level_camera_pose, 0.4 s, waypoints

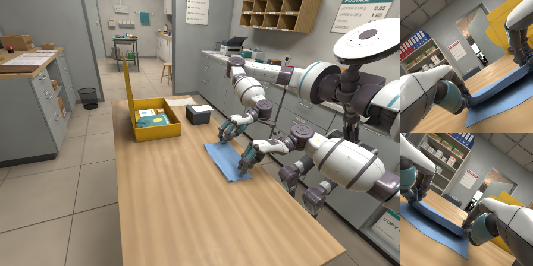R 154 478 743, -51 82 -24, -74 -57 -36, 0, tips 21 57 150, 33 68 155, 6 66 153. L 208 481 558, -53 82 -21, 76 57 30, 0, tips 20 -52 152, 29 -65 155, 4 -62 153. Base. Camera 525, 4 52 86, 100 -7 0
R539620436449582476426443464000t500500500i500500500m500500500 L552620390447582479576557530000t500500500i500500500m500500500 B500500500

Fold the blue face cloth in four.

R539622436447581475427441465000t504527485i496476488m500491495 L553623390446581478575559530000t506468484i499526487m502510494
